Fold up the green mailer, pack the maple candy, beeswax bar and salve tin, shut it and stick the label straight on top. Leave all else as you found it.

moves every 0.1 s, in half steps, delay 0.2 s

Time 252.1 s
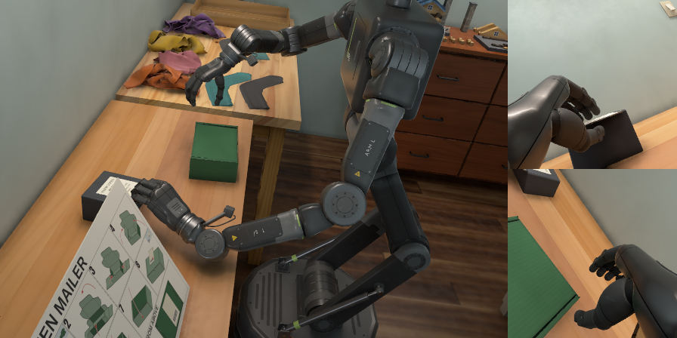C532 R482658589494600497410493457064t514507624i521586625m504587625r487587622l472588610e549626667 L456677488428539558542591491016t515469624i521439625m504438625r488438622l473436609e568650464

Lt500496500i500505500m500505500r500506500l500505500
Lt500496500i500505500m500505500r500500499l500505500
Lt500496501i500505500m500500499l500505500
Lt500496500m500499499r500499499
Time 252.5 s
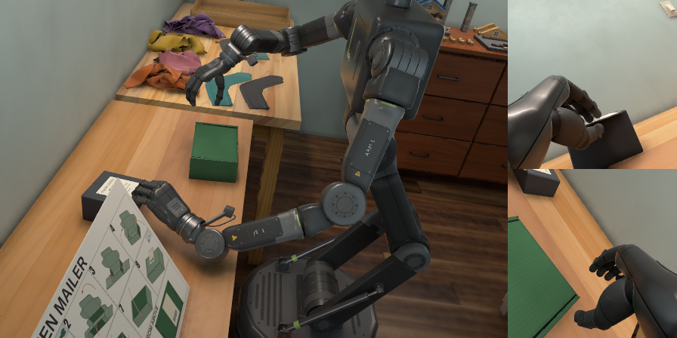C532 R482658589494600497410493457064t514507624i521586625m504587625r487587622l472588610e549626667 L456676488428538558541591491007t515466624i521444626m504443626r487442622l473442609e568650464

Lt500495500
Lt500498499i500503499m500501500r500499500l500502500
Lt501493498i500506498m500503500r500501500l500503500
Lt501488496i499509497m500504499
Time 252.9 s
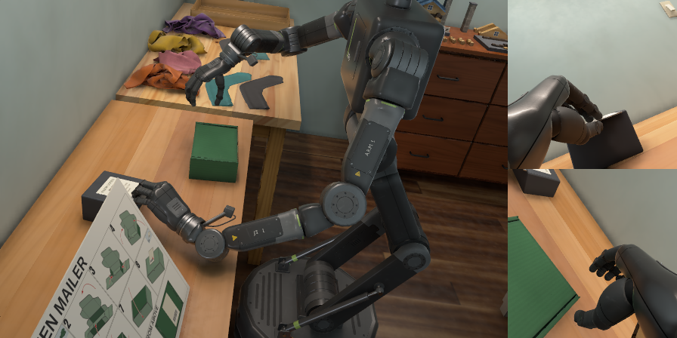C532 R482658589494600497410493457064t514507624i521586625m504587625r487587622l472588610e549626667 L456676488428538558541591491002t515462625i521447626m504443625r487442621l473447609e568650464

Lt502485494i499509496m500505498
Li499509496r500502500
hold
Lt501488495i499510496
Lt501488496r501502499
